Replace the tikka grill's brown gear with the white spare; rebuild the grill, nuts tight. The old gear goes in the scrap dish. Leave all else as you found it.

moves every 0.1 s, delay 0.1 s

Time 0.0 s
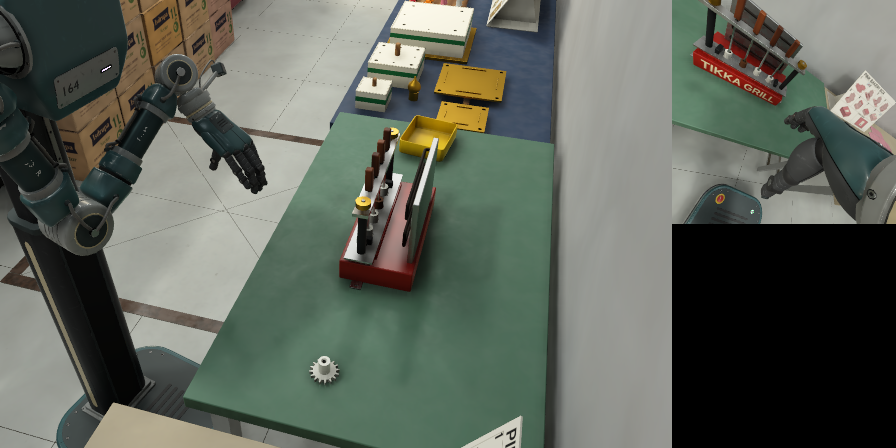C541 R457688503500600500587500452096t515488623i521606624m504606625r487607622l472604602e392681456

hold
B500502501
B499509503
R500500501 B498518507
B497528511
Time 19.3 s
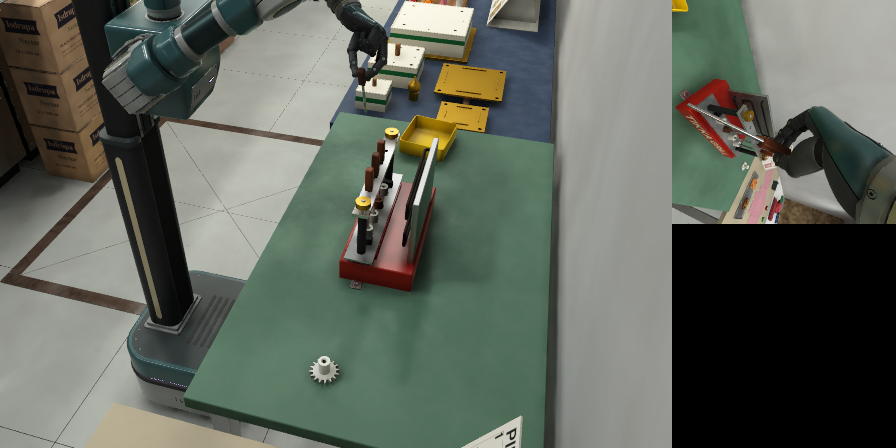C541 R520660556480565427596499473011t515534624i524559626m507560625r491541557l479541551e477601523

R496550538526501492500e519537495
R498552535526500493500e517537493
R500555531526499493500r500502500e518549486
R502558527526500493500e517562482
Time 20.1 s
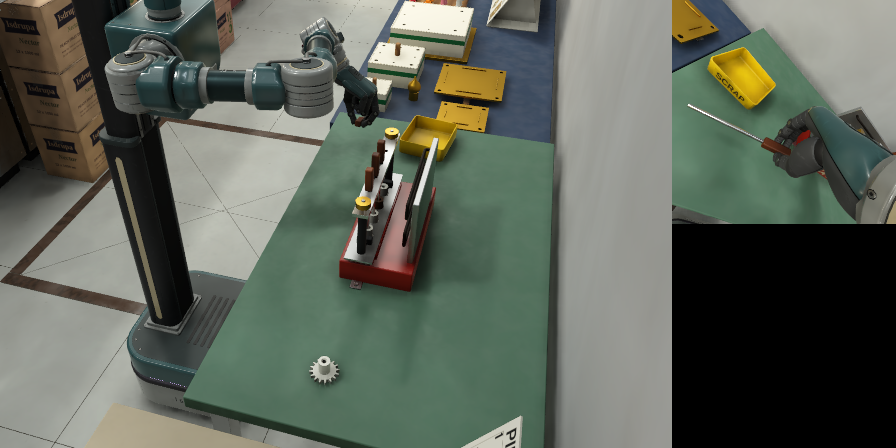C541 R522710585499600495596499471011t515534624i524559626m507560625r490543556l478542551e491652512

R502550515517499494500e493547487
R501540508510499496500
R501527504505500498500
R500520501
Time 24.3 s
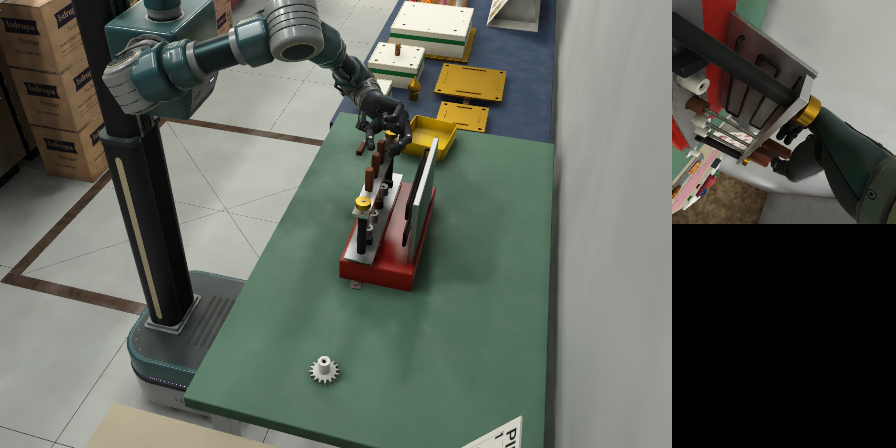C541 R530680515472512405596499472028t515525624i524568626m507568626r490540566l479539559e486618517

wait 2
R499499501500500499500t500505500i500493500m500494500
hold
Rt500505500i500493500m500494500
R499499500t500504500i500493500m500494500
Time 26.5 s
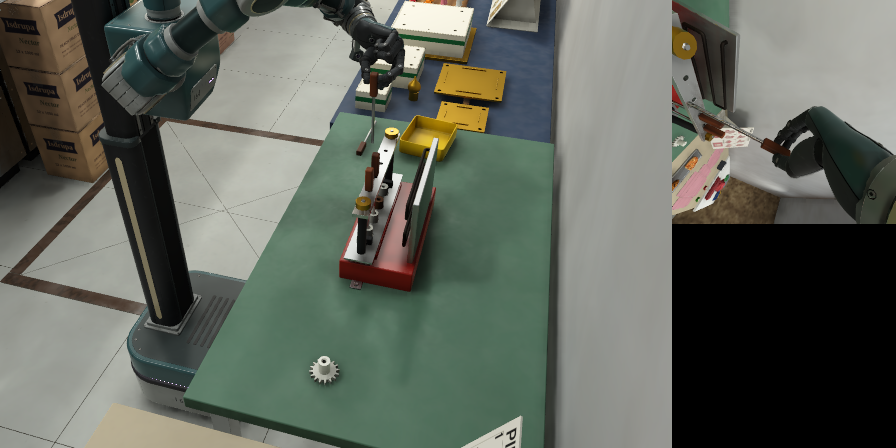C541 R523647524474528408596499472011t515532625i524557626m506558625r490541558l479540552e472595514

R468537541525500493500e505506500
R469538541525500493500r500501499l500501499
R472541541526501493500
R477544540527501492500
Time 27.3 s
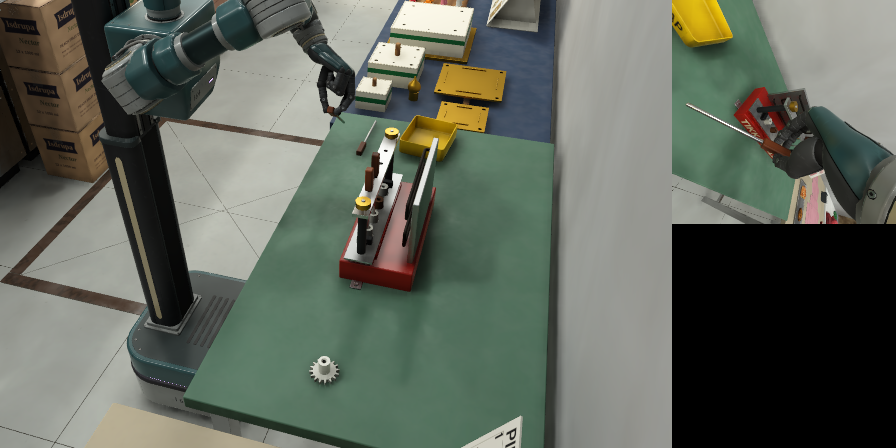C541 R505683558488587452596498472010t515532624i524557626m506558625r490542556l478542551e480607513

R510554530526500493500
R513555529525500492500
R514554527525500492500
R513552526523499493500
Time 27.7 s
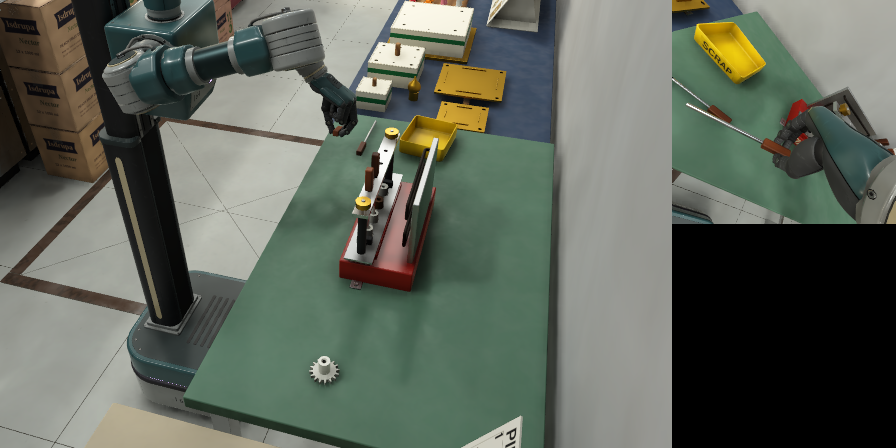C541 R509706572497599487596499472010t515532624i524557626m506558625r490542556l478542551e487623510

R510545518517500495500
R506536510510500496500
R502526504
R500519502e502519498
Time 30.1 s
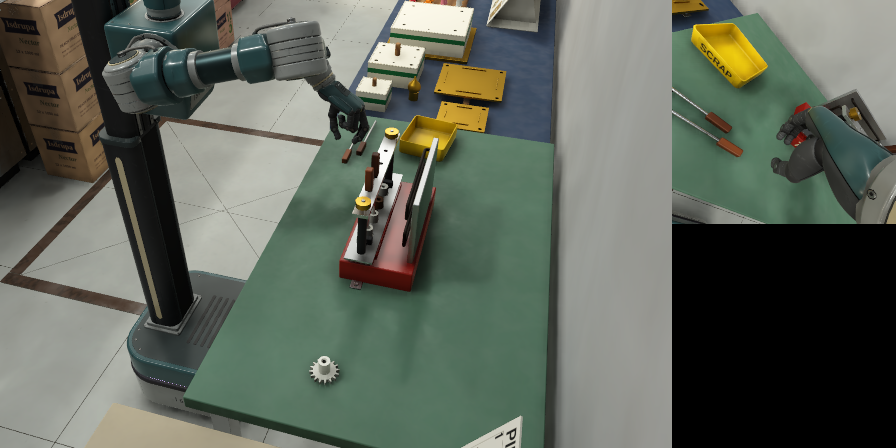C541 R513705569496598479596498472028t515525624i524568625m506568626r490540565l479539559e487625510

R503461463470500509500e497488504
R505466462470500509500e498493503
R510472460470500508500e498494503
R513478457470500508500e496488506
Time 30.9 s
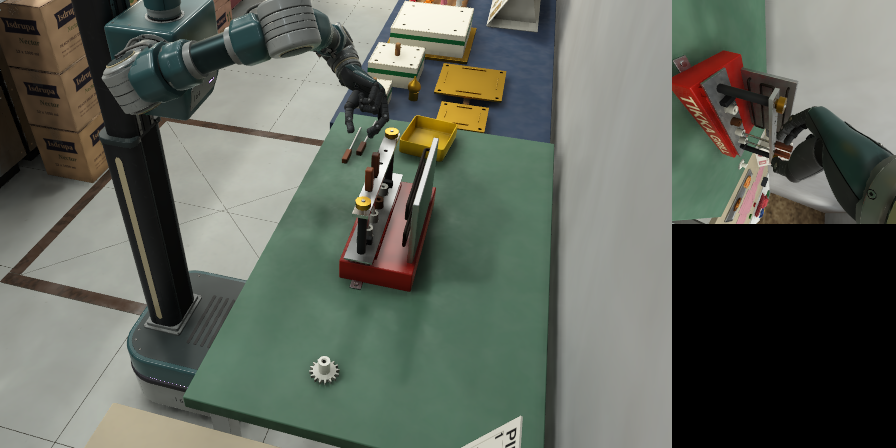C541 R521680531476546414596499472027t515526624i524568625m506568626r490540566l479539559e484615513

R515499452478500506500e502506496
R506503455485499504500e500507483
R498506464493499502500e499506480
R495506475
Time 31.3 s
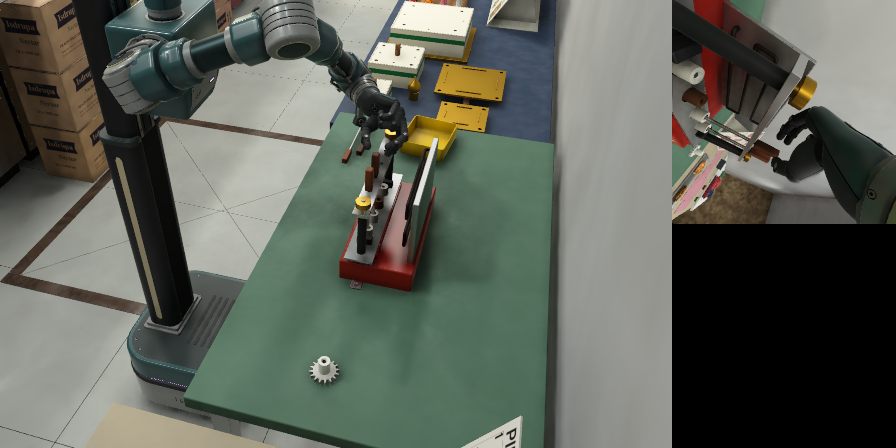C541 R527678511472514405596499472027t515526624i524568625m506568626r490540566l479539559e484616512

R495503488
hold
hold
hold
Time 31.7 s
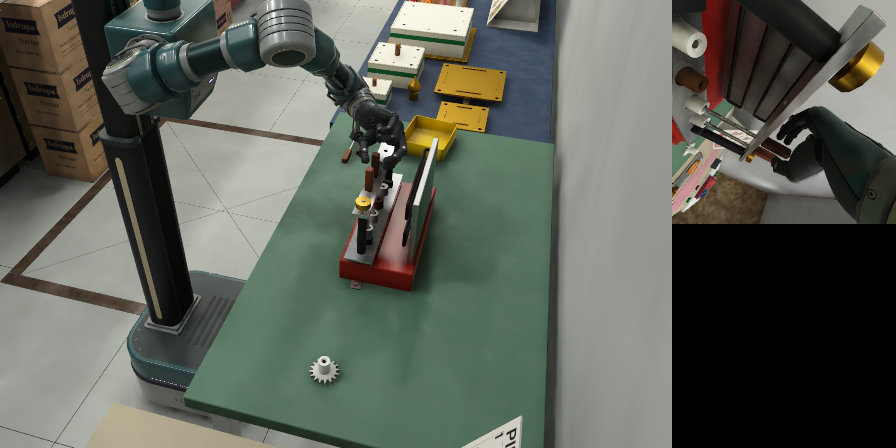C541 R526679503473512405596499472027t515526624i524568625m506568626r490540566l479539559e483616507

R500501502499500500500t500501500i500497500m500497500
Rt500504500i500495500m500494500
Ri500495500
R499500502t500504500i500495500m500494500
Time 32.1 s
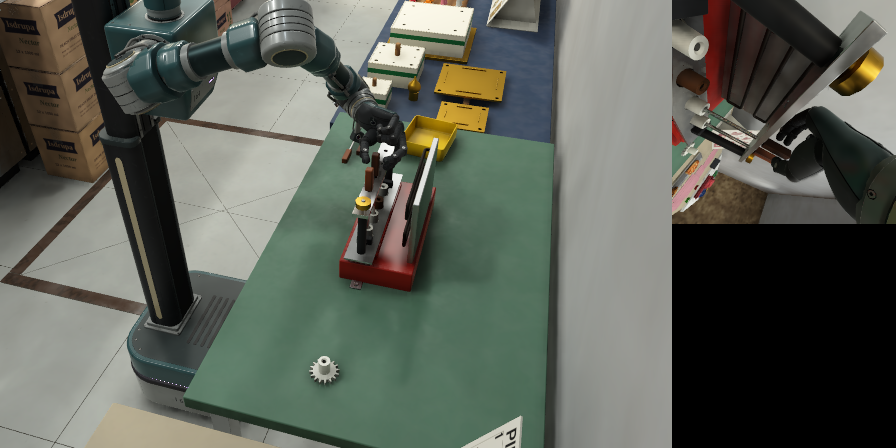C541 R526680504473511404596499472024t515527624i524565625m506565626r490540566l479539559e484616508

Rt500503500i500495500m500494500
Rt500503500i500495500m500494500
Rt500503501i500495500m500494500
R499497501t500499500i500494500m500499499
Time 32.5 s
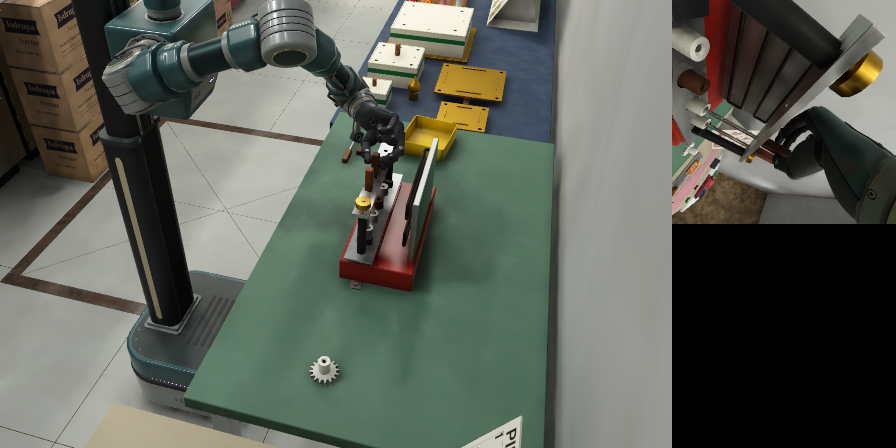C541 R526680504473511404596499472013t515531624i524559626m506558626r490540566l479539559e484616508

R499486501t500502499i500498499m500497498
R499472501t500508497i499498498m500496497r500500499l500500499
R499459502t501513497i499497498m499494498r500500497l500500497
R499452502t501513496i499495498l501500497
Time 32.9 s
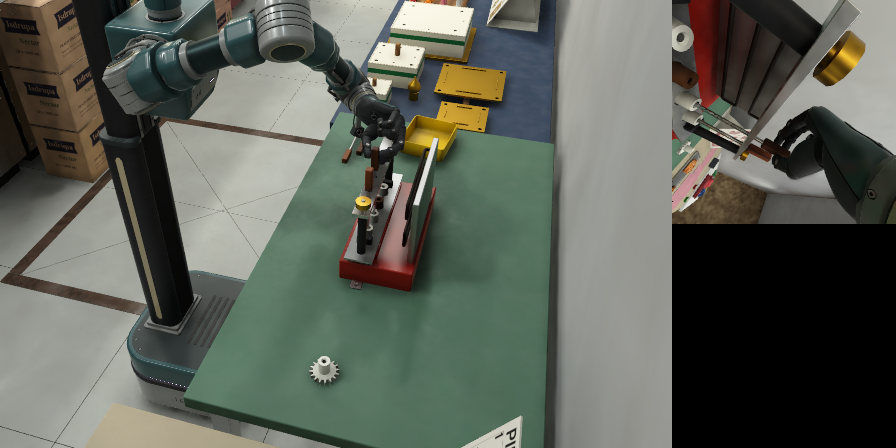C541 R526674504473511404596499472012t515530624i524557625m507557625r490540566l479539559e482612507

R499449501r500500497
R499448501t500511497m500494497r500500497l501501497
R499448502500501500500e480476495
R497453507502501500500r500500497l500500498
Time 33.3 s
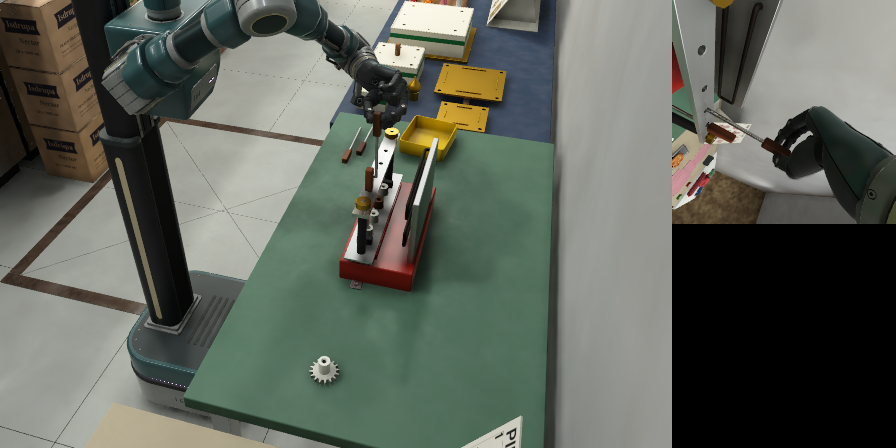C541 R526654504473511404596499473011t515532624i524558625m506557626r490540562l479539556e473599506

R488477523511500497500t501511497r500500497l500500498e487485502
R478504540519499494500e488482514
R472522549524500493500e492486518
R472529550525500492500r499501498l500501499e495490516
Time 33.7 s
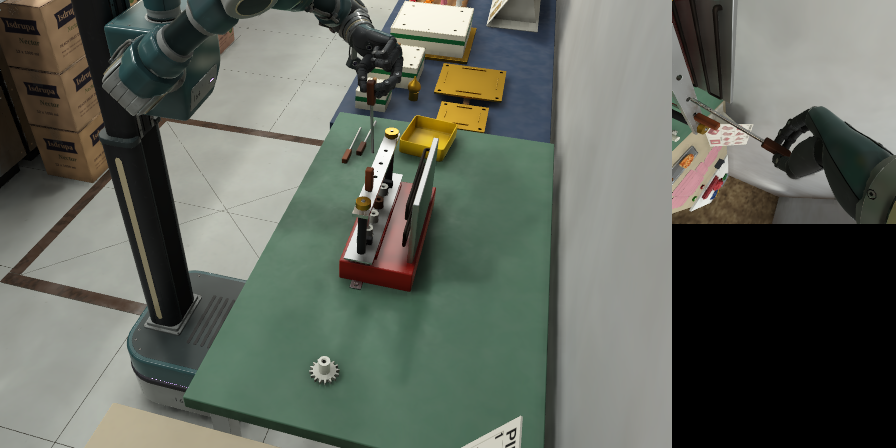C541 R520646515474531408596499473011t515531624i524557625m507557625r491540558l479540553e466590509

R474535548526500492500e499496510
R476538545526500493500e504503504
R479541543526501493500r500501499l500501499
R483545540527501493500
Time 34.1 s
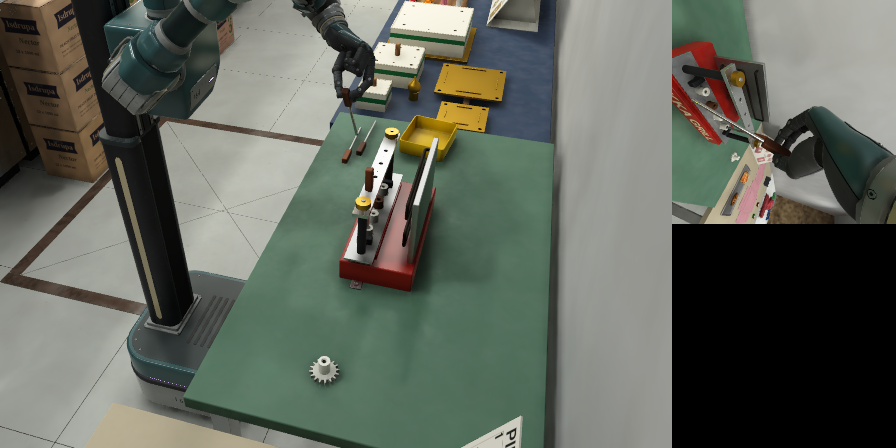C541 R511660533479560423596498473011t516531624i524557625m507557625r490541557l479541552e466589512

R487549537527500493500
R490552534526500493500r500502499e522530488
R493554532526500492500e524535488
R496556530526500492500e522536489
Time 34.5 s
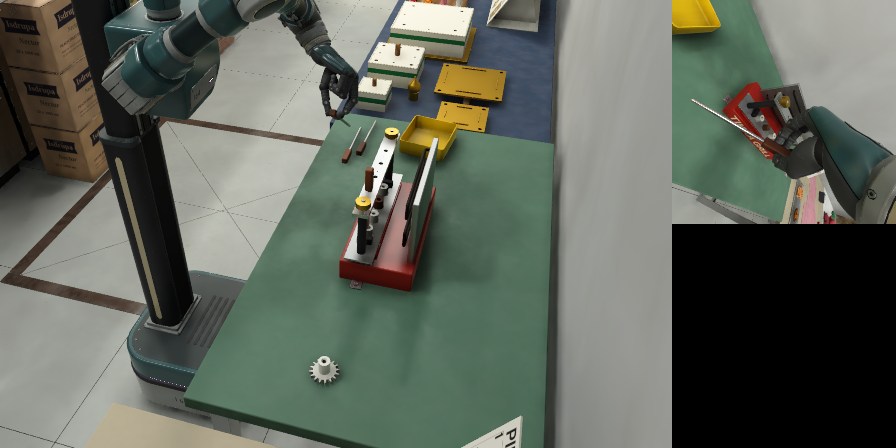C541 R506681550487586451596499472011t515531624i524557625m507557625r490542556l478541551e473598509

R496556528526500492500
R496557528525500493500
R497557528525500493500e522554490
R497556526524500493500e520567485
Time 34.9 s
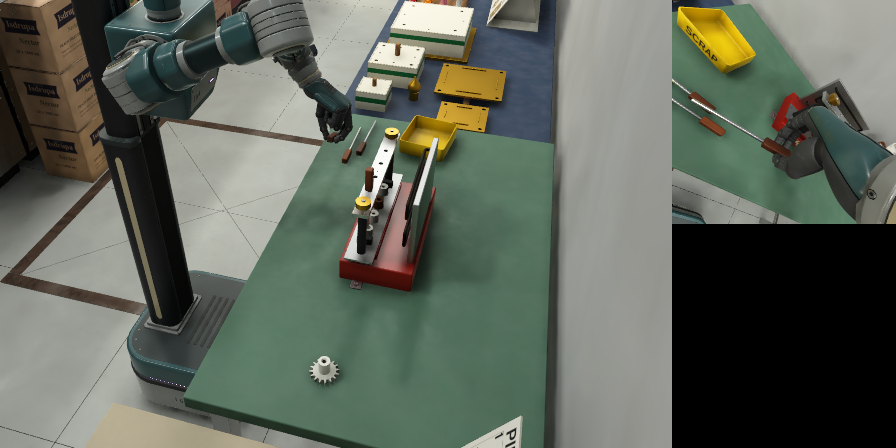C541 R505705563497599486596499472011t516531624i524557625m506557625r490543556l478541551e482614506

R497548519518500494500e514564485
R498539511511500496500e507556486
R499528505e503540490
R500520501e501524498
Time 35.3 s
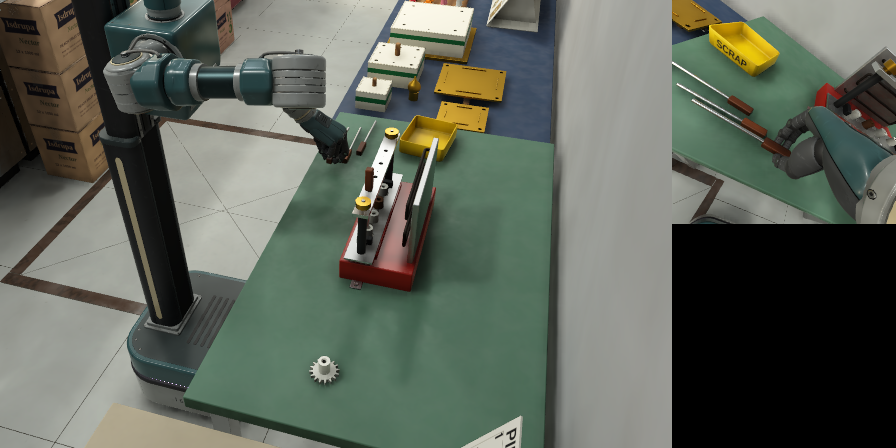C541 R504727572504599513596499472011t515531624i524557625m506557625r490543556l478541551e489643501

R500509500e501507500
R499504501t500512497m500497500
Rt500512497m499495499
hold
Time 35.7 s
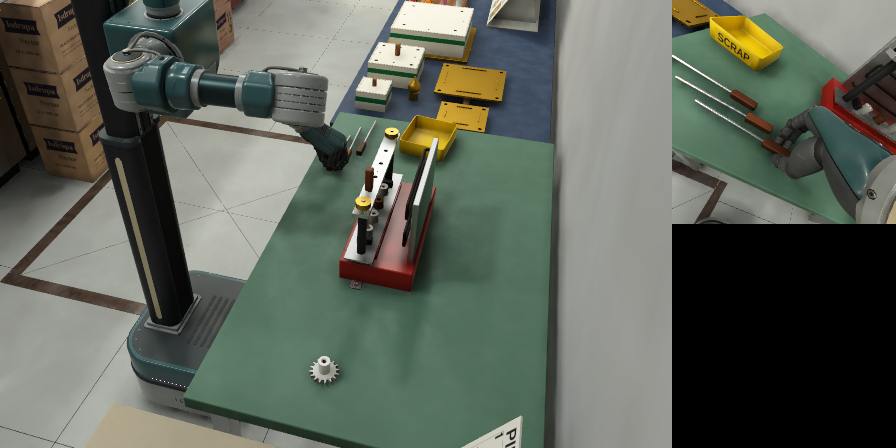C541 R505730572505599513596498472011t516531624i524557625m506556624r490543556l478541551e489645501

Rt500509498i499496499m500496499
R499504500t500503500i500499500m500499500
R499504500500501501500t501500500i500501500m500501500
Rt500499500i500501500m500502500
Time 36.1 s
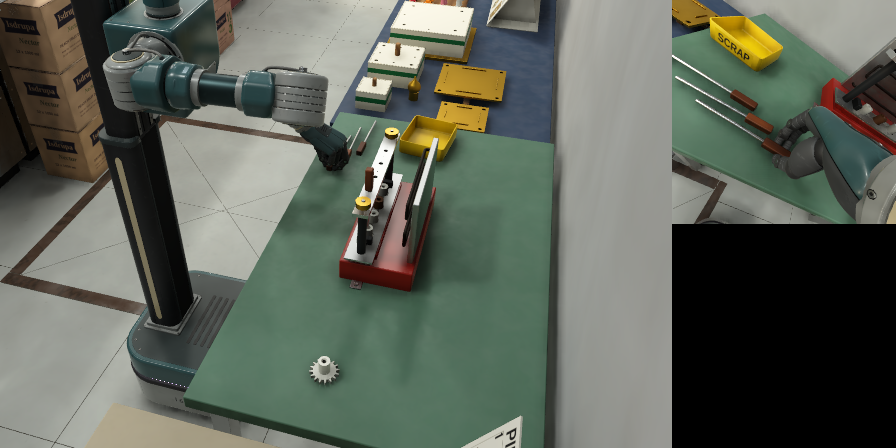C541 R505730572505599513596498472011t516531625i524557625m506556624r490543556l478541551e489645501

R499504500500499500500t500498500i500502500m500502500
Rt500497500i500502500m500503501
R499501500t500493500i500508500m501508501r500499501l500499501
R499490500499500500500t500491500m501512501r500499502l501498503
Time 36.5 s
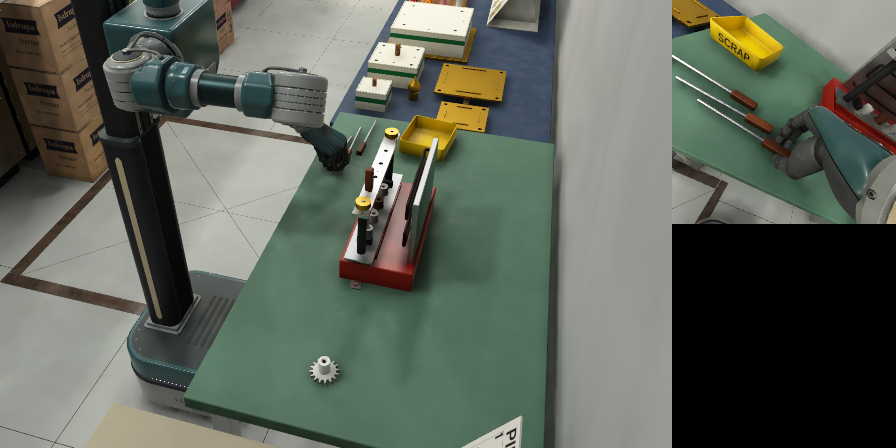C541 R505730572505599513596499472013t516530624i524560625m506557624r490543556l478541551e489645500

R499475498497500501500t499491500i500506500m500514501r500498506l501498505
R500461487489500503500t499498500m500506501r500499504
R501455474479501505500t500503500m500500501r500499507
R502455467473500507500r500499505l500500502
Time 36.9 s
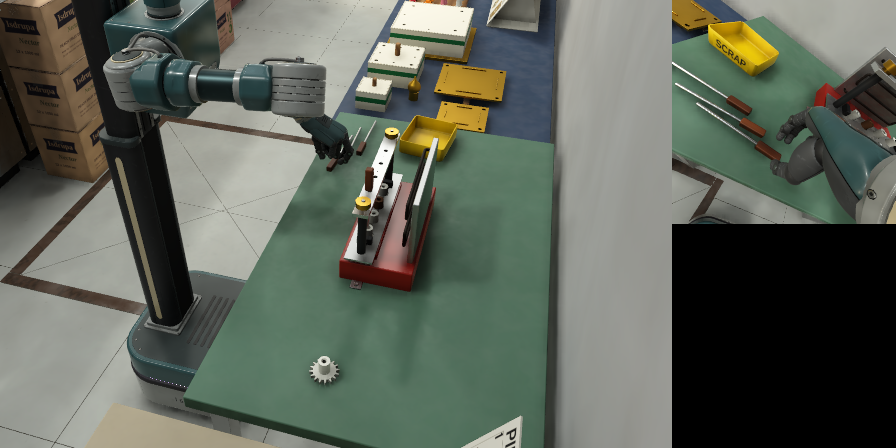C541 R505721570503600507596499472032t515522624i524567625m506571625r490541561l479539555e488637500

R502457465471500509500t500503500r500499503
R504460463471500509500r500500502l500500502
R506462461470501509500
R509466460470501509500l500500502
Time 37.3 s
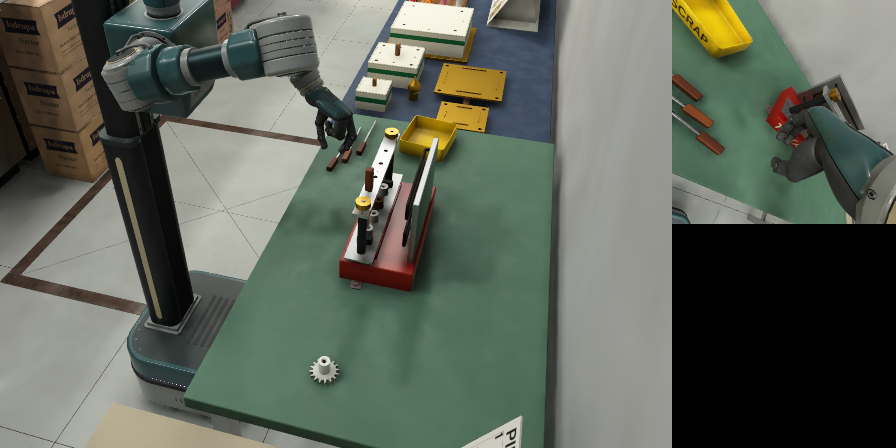C541 R505703553492595469596499472028t515525624i524568625m507568626r490540565l478539558e483618502

R511470459470500509500
R515474458471500508500
R518477456471500508500
R521481455470500508500
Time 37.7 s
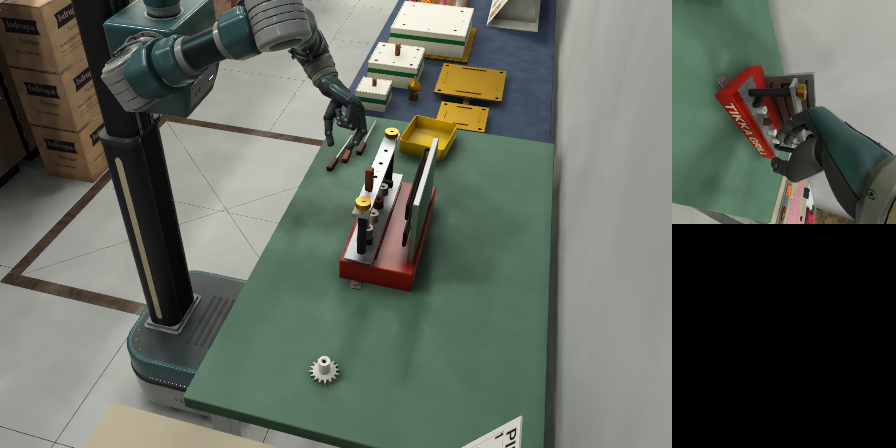C541 R510689534481572433596499472027t515526624i524568625m507568626r490540566l478539559e480608506

R524484454470500508500
R526486453471500508500e505507506
R525488452472500508500e507513498
R516494453478499506500e505512492
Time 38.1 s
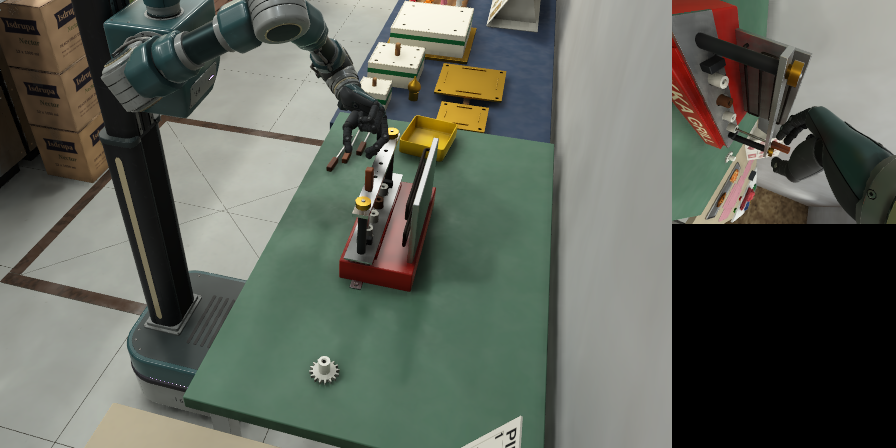C541 R519680514474535410596499472027t515526624i524568625m507568626r490540566l478539559e480607510

R507500457485499504500
R499503466492499502500
R495505476
R496503488
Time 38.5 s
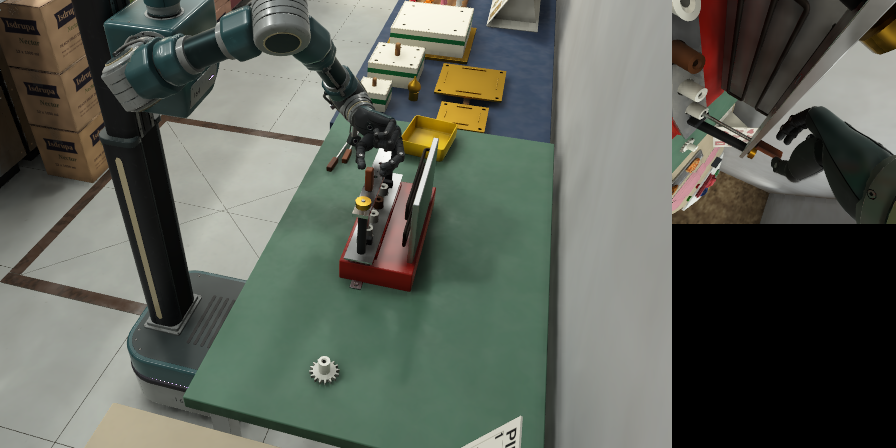C541 R524679496472511405596499472027t515526624i524568625m507568626r490540566l478539559e481610506

hold
hold
R499500502
Rt500502500i500497500m500496500
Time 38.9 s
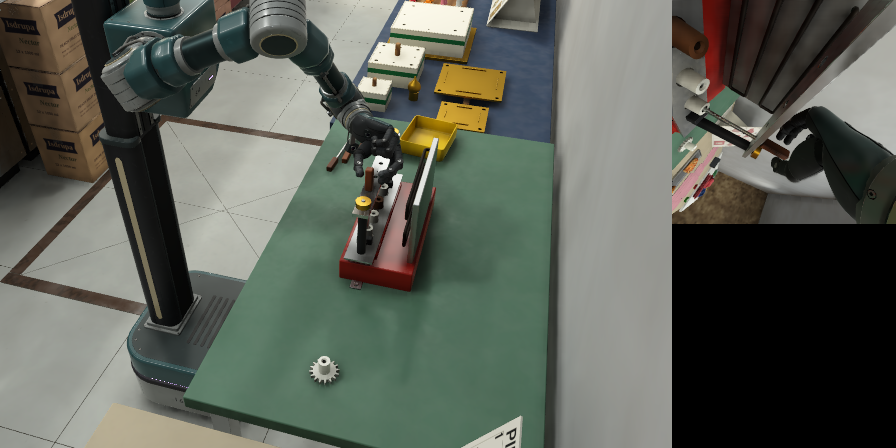C541 R523679492473511404596499472027t515526624i524568625m507568626r490540566l478539559e480610504

R499500501500500499500t500504500i500495500m500494500
R499500501t500504500i500495500m500494499
Rt500504500i500495500m500494499
Rt500504500i500495500m500494500
